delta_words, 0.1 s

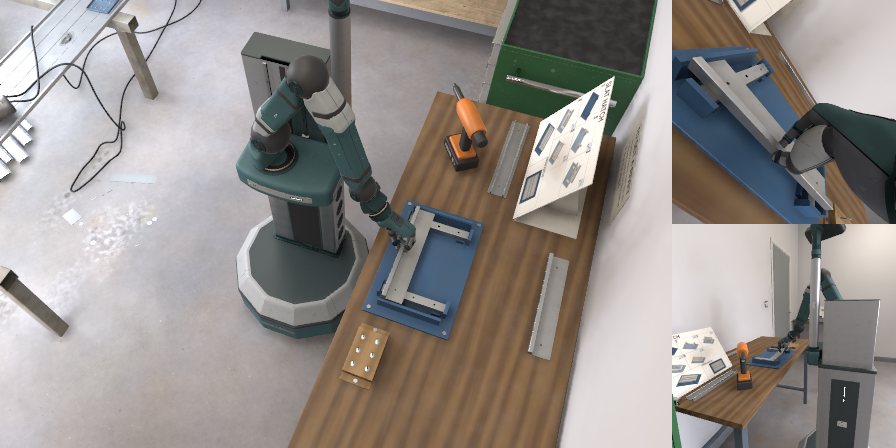R 141 1488 842, -1 98 -22, 93 -8 -37, 0, tips 15 41 123, 16 62 124, 6 45 63. Base. Camera 1542, -3 85 53, 100 3 0

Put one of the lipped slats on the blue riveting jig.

R left 1 down 3 near 1 tipaway 0t502518493i503480492m500500500 B500500500
